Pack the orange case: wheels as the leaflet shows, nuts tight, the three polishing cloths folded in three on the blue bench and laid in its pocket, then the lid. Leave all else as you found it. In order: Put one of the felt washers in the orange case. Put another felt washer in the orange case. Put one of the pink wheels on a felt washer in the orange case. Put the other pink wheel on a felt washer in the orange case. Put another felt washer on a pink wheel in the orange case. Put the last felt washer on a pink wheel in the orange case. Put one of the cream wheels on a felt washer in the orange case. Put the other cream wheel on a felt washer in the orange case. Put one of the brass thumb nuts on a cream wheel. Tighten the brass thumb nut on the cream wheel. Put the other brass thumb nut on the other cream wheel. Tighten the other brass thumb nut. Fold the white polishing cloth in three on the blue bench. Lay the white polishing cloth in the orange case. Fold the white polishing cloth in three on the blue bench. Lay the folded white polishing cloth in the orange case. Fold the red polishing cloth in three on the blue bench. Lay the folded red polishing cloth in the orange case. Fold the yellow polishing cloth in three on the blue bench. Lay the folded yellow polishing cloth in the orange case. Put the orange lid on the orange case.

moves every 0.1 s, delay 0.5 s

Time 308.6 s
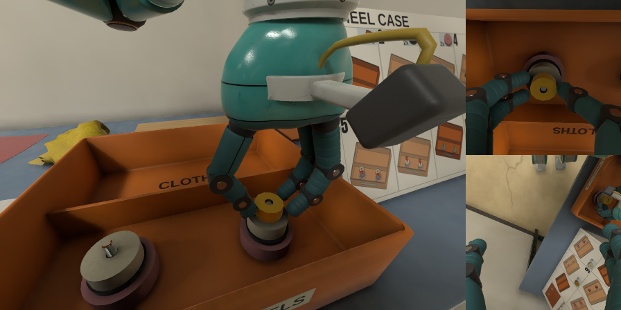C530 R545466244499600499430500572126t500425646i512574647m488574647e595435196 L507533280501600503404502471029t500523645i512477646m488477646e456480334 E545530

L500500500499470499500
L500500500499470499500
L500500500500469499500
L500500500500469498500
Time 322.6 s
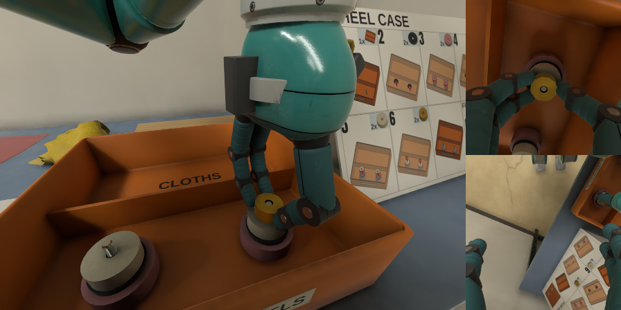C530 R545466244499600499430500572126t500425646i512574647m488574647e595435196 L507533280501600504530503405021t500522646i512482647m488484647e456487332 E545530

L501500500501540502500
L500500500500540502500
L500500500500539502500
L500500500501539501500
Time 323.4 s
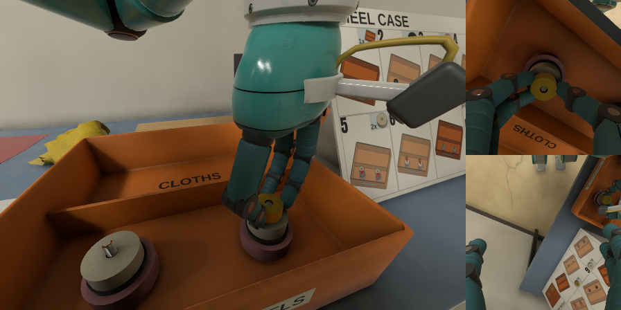C530 R545466244499600499430500572126t500425646i512574647m488574647e595435196 L507533280501600503428502431021t500522646i512482647m488484647e456483333 E545530

L500500500501539502500
L500500500500535502500
L500500500500520501500
hold
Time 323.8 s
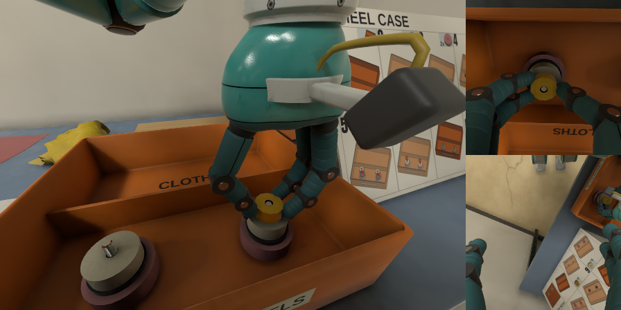C530 R545466244499600499430500572126t500425646i512574647m488574647e595435196 L507533280501600503401501484021t500522646i512482647m488484647e456481333 E545530

hold
L500500500500500500500t500496499m500503499
Lt500498499i500502499m500501499
Lt500501500i500499500m500499500
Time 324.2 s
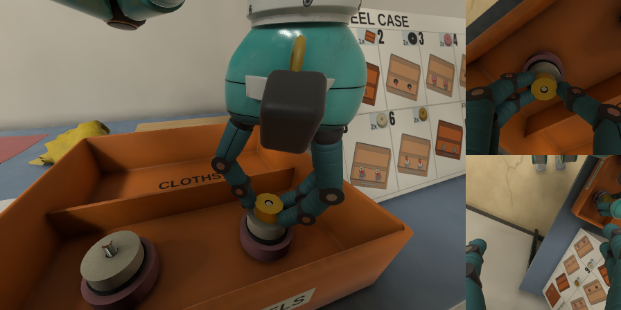C530 R545466244499600499430500572126t500425646i512574647m488574647e595435196 L507533280500600503407499536021t500522646i512483647m488485647e457479334 E545530

Lt500502500i500498500m500498500
Lt500503500i500497500m500497500
Lt500503500i500496500m500496500
Lt500502500
Lt500499500i500497500m500495500
hold
Lm500498500
Lt500499500
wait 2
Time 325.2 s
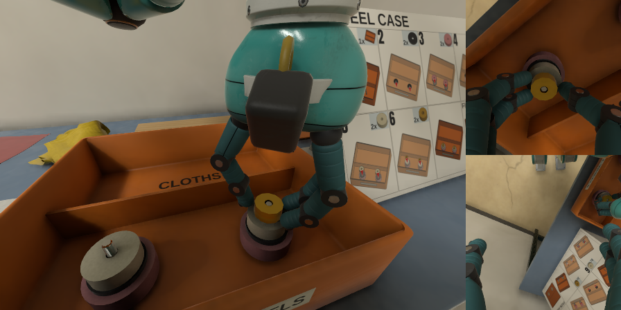C530 R545466244499600499430500572126t500425646i512574647m488574647e595435196 L507533280500600503407499538030t500526646i512478647m488480647e457479334 E545530

L500500500500496500500
L500500500500485499500
L500500500500474499500
L499500500499470499500
L499500500499470499500
L500500500500469498500
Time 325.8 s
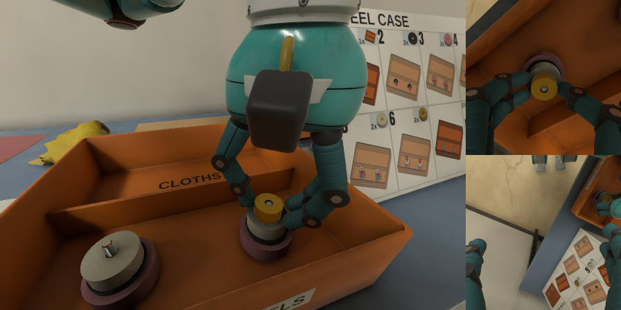C530 R545466244499600499430500572126t500425646i512574647m488574647e595435196 L507533280500600503407499537030t500524646i512477647m488477647e457479334 E545530

L500500499500469498500
L500500499500470499500
L500500500500470499500
L500500500499470498500
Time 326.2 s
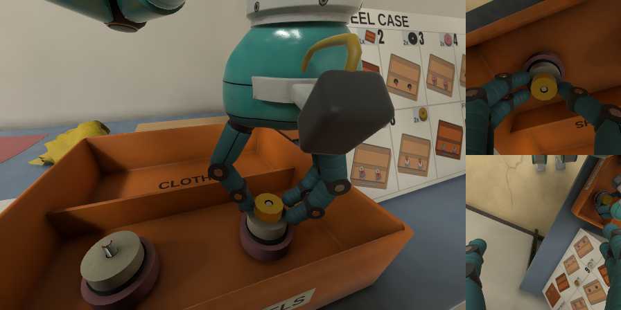C530 R545466244499600499430500572126t500425646i512574647m488574647e595435196 L507533280500600503400500506030t500524646i512477647m488477647e456480333 E545530

L500500500499470498500
L500500501500469499500
L500500500500469499500
L500500500500470499500
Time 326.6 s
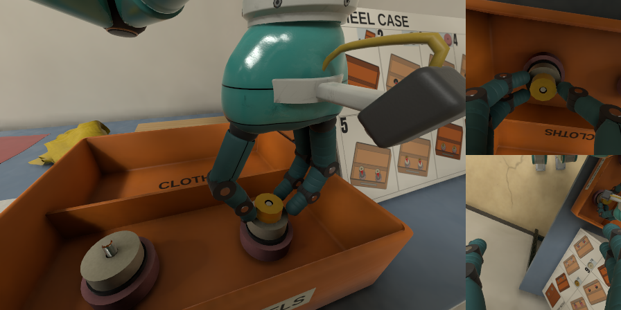C530 R545466244499600499430500572126t500425646i512574647m488574647e595435196 L507533280501600503408502460030t500524646i512477647m488477647e456482333 E545530

L500500500500470499500
L500501500499469498500
L500501500499469498500
L499500500500470499500
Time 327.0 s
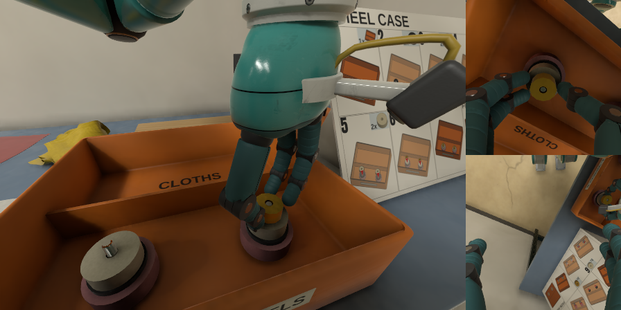C530 R545466244499600499430500572126t500425646i512574647m488574647e595435196 L507533280501600503436503423030t500524646i512477647m488477647e456483333 E545530

L500500500500470499500
L500500500500469499500
L500500500500470499500
L500500500500470498500
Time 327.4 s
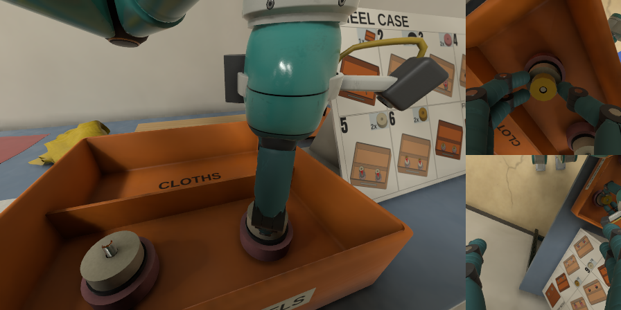C530 R545466244499600499430500572126t500425646i512574647m488574647e595435196 L507534280502600503483503401030t500524646i512477647m488477647e456486333 E545530

L500500500500469498500
L500500500499469499500
L500500500499470499500
L500500500500470499500
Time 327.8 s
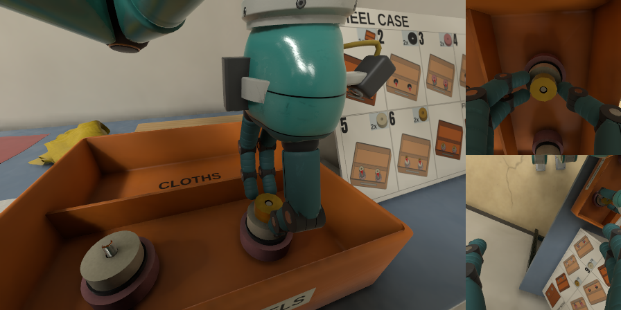C530 R545466244499600499430500572126t500425646i512574647m488574647e595435196 L507533280501600504524503403030t500524646i512477647m488477647e456487332 E545530

L500500500500470499500
L501500500500473499500
L500500500500485499500
L500500500
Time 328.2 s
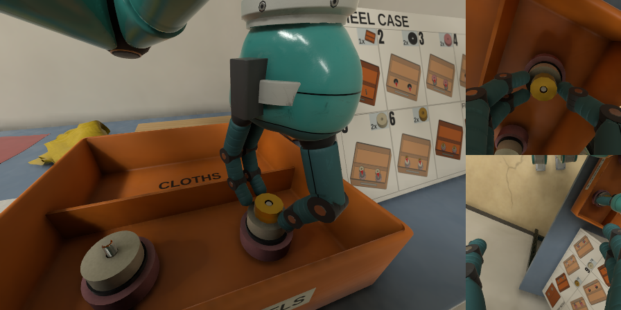C530 R545466244499600499430500572126t500425646i512574647m488574647e595435196 L507533280501600504569502428030t500524646i512477647m488477647e456490331 E545530

hold
L500500500500500500500
hold
hold
